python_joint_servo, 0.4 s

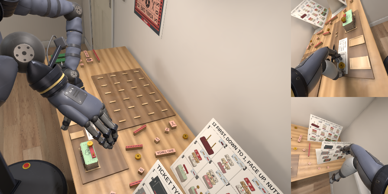R joints 72 44 -49 108 54 -97 47, 572 -214 466, 0 0 -100, 100 0 0, 96, tips 15 -12 123, 21 106 124, 4 106 125, -13 107 122, -28 104 102. L joints 54 59 -120 108 -19 -32 95, 355 235 28, 0 0 -100, -87 49 0, 36, tips 15 -21 125, 24 -72 125, 6 -72 125, -10 -41 66, -21 -39 59. Torso joints 850. Base. Camera 730 -554 882, -8 77 -64, 98 18 10
right.servo_j([1.248, 0.774, -0.848, 1.890, 0.949, -1.702, 0.825])
right.gripper.move(0.096)
right.move_thumb(0.015, -0.012, 0.123)
right.move_index(0.021, 0.106, 0.124)
right.move_middle(0.004, 0.106, 0.125)
right.move_ring(-0.013, 0.107, 0.122)
right.move_little(-0.028, 0.104, 0.102)
left.servo_j([0.942, 1.030, -2.103, 1.887, -0.333, -0.552, 1.662])
left.gripper.move(0.036)
left.move_thumb(0.015, -0.021, 0.125)
left.move_index(0.024, -0.072, 0.125)
left.move_middle(0.006, -0.072, 0.125)
left.move_ring(-0.010, -0.041, 0.066)
left.move_little(-0.021, -0.039, 0.059)
torso.move(0.850)
base.move(0.000, 0.000, 0.000)

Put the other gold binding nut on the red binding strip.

left.servo_j([0.932, 1.025, -2.097, 1.878, -0.341, -0.552, 1.668])
left.gripper.move(0.030)
left.move_thumb(0.015, -0.026, 0.125)
left.move_index(0.024, -0.068, 0.125)
left.move_middle(0.006, -0.068, 0.125)
left.move_ring(-0.010, -0.041, 0.065)
